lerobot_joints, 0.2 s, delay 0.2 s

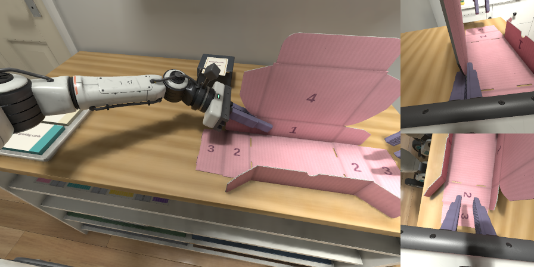R joints 122 71 -114 92 -57 88 -71, 439 -343 92, -1 41 -91, 100 1 0, 26. L joints 81 29 -95 83 -30 34 -76, 512 -99 36, 1 -93 -37, -100 -1 0, 1. Torso joints 213. Base. Head 10 48. Camera 147 14 381, 66 12 -74, 17 -98 0
{"right_j1.pos": 121.8, "right_j2.pos": 71.3, "right_j3.pos": -113.9, "right_j4.pos": 92.0, "right_j5.pos": -56.9, "right_j6.pos": 88.2, "right_j7.pos": -70.8, "right_grip.pos": 20, "left_j1.pos": 80.7, "left_j2.pos": 28.7, "left_j3.pos": -95.4, "left_j4.pos": 83.4, "left_j5.pos": -30.2, "left_j6.pos": 33.9, "left_j7.pos": -76.4, "left_grip.pos": 1, "t1.pos": 213.2, "forward.pos": 0.0, "left.pos": 0.0, "turn_left.pos": 0.0, "pan.pos": 10.0, "tilt.pos": 47.9}

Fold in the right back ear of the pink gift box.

{"right_j1.pos": 107.3, "right_j2.pos": 63.5, "right_j3.pos": -112.7, "right_j4.pos": 62.8, "right_j5.pos": -42.3, "right_j6.pos": 90.0, "right_j7.pos": -94.2, "right_grip.pos": 20, "left_j1.pos": 80.5, "left_j2.pos": 28.7, "left_j3.pos": -95.5, "left_j4.pos": 83.3, "left_j5.pos": -30.3, "left_j6.pos": 33.9, "left_j7.pos": -76.6, "left_grip.pos": 0, "t1.pos": 213.5, "forward.pos": 0.0, "left.pos": 0.0, "turn_left.pos": 0.0, "pan.pos": 9.8, "tilt.pos": 47.7}
